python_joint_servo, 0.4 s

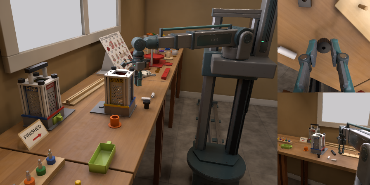R joints 63 87 79 79 0 -87 -15, 332 -549 63, 0 0 -100, -74 -68 1, 24. Torso joints 690. Base. Camera 1564 -239 508, -90 -22 -37, -24 97 2
arm.servo_j([1.094, 1.523, 0.079, 0.079, -0.006, -1.522, -0.268])
arm.gripper.move(0.024)
torso.move(0.690)
base.move(0.000, 0.000, 0.000)

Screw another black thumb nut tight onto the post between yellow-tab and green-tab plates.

arm.servo_j([0.994, 1.688, 0.102, 0.102, 0.001, -1.688, -0.932])
arm.gripper.move(0.019)
